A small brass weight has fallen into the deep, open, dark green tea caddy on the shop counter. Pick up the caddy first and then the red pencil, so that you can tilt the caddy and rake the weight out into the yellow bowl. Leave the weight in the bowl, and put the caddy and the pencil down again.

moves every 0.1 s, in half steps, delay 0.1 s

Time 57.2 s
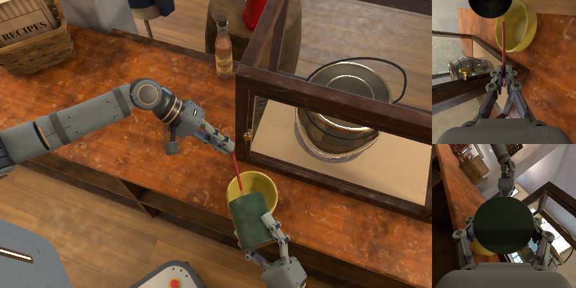C563 R512688299450476583559420513082e496641220 L498686347574562474435576501006e387636320

L496500491498498499500
L497502482497498498500
R499496497 L502504463495498497500
R499496497498500499500 L508506449
R499494497496500500500 L515508438497498498500
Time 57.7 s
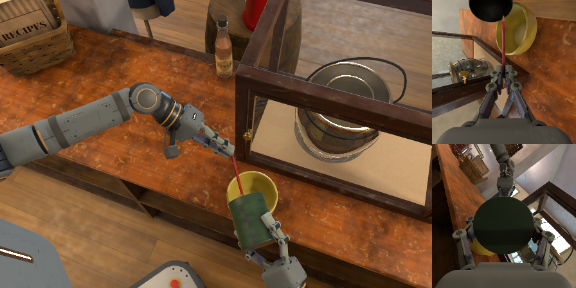C563 R512688299450476583559420513082e496641220 L498687344575561473436577499006e387637318

R498494499494500499500 L517508435496500500500
R499494502492500497500 L516506440492500497500
R499492502492500497500 L512506446489500498500
R498492503488500497500 L508508460486500496500
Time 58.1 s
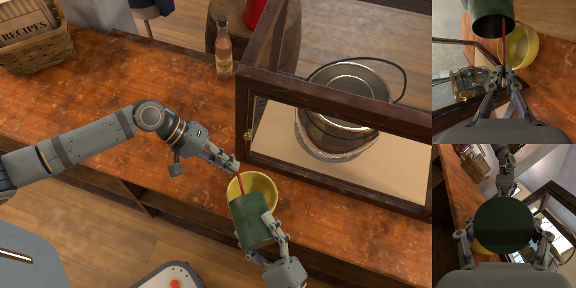C563 R512688299450480584558420516082e493642218 L500688334575560472437578496006e389640309

R497490505484500495500 L505508473484500495500
R495486508478500494500 L501512487478500494500
R494482510472500492500 L499514497472500492500
R494482513470500491500 L497518505469500493500
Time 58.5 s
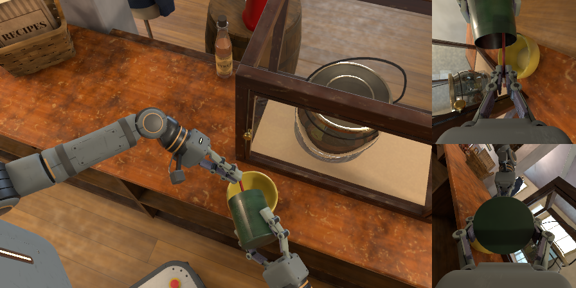C563 R511686301449490585556421524082e487644214 L502690329577554466439579488006e390641306

R494482513472500492500 L495516508470500491500
R495486511476500492500 L496514510475500491500
R497488508480500495500 L496514510480500495500
R497492505484500495500 L495514511484500495500
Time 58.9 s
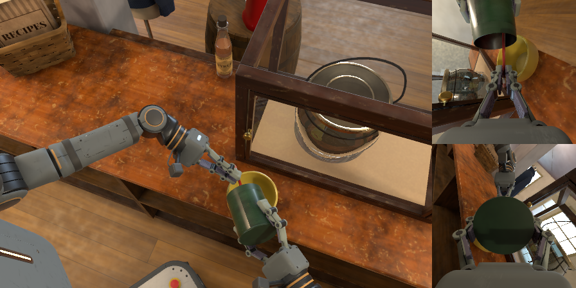C563 R511684303449507586552423537082e480645212 L501693331579544458443578475006e393642309

R498492503488502497500 L493514515488500497500
R498494503492502497500 L492512521
L491510525
R498498499 L491508525
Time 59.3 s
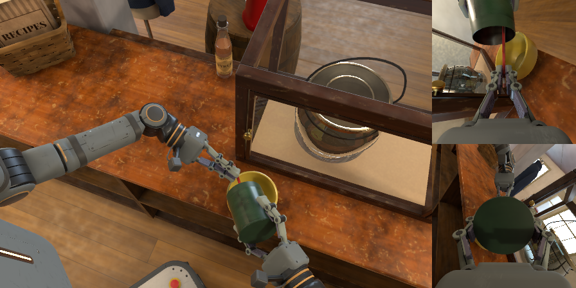C563 R510683304450514585551425542082e477646211 L500696334580539455445577469006e396642312

L491508525500500500500
L492508521
L494504517
R499500494508498503500 L496496510508500503500
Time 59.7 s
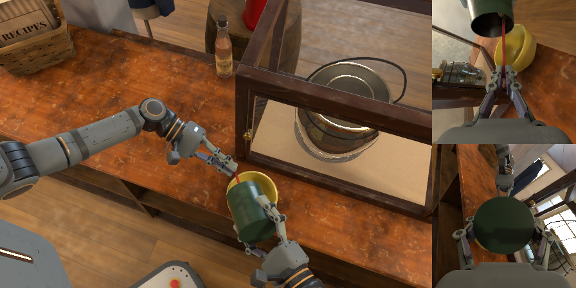C563 R510683304450514585551425542082e477646211 L499697338580539455445577469006e397641315

R499504490516498505500 L498486503516500505500
R502512485526498507500 L499480497526500507500
R504518482531500507500 L499476494531500507500
R505524480532500508500 L501476491534500509500
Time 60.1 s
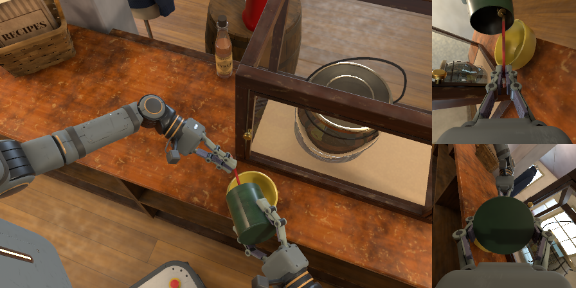C563 R510684303449505586553423536082e479646212 L499696339579546459442578476006e395640315

R504526482532500508500 L501478491532500508500
R504522486526500507500 L503482492526500507500
R504514490518502504500 L501488494518500504500
R501508494510500504500
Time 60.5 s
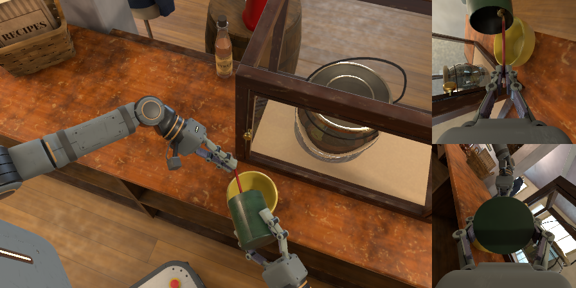C563 R511689300449487585557420521082e489644215 L499692338576556468438578490006e390640313

L499496497504500500500
hold
hold
hold
hold
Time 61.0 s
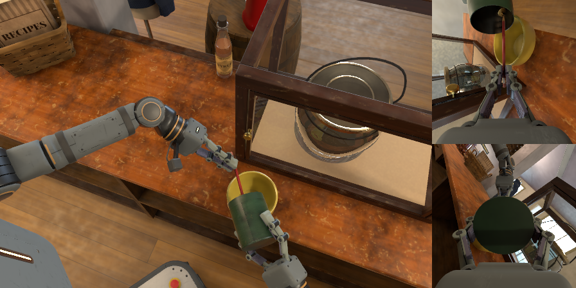C563 R512690300449484585557421519082e493642218 L499692338576557469438578493006e390640312

hold
L499498497
L498500496
hold
hold
L499498497
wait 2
L500486500506500499500
L499474502514500497500
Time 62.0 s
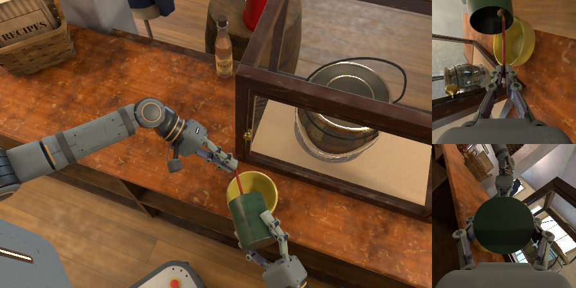C563 R512690300449484585558421519082e493642218 L499692338576557469438578493006e390640312

L501458498522500495500
L503450492529502492500
L506446483534504491500
L508448476537506490500
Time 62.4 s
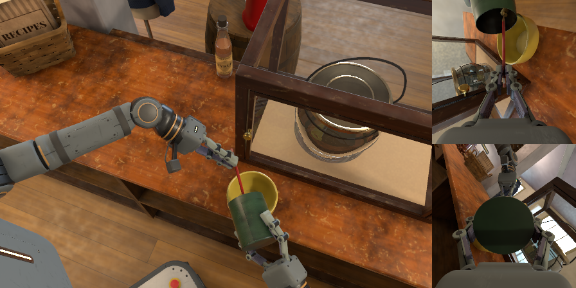C563 R512690300449484585558421519082e493642218 L499687338577558475440580501006e387639311

L507452469536508492500
L509456466536508492500
L510462461536510492500
L511470455534510491500
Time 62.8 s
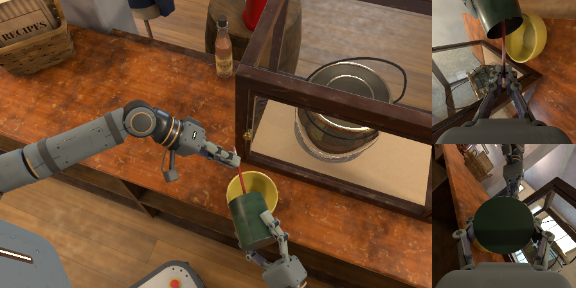C563 R512690300449484585558421519082e493642218 L501679334579559484444581520006e383639306

L513484449529508492500
L514502443520506494500
L514514447
L510518457506502499500
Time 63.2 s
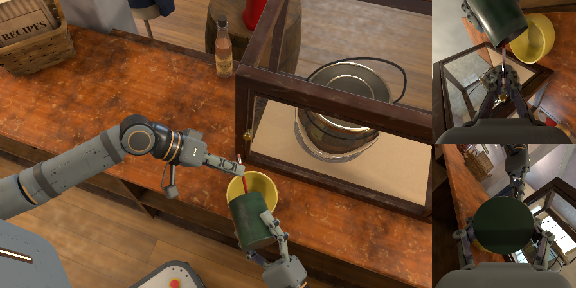C563 R512690300449484585557420519082e493642218 L503676326581557491449578536006e385641292

L502514485
L494510510
L487506532
R497496501 L484504544
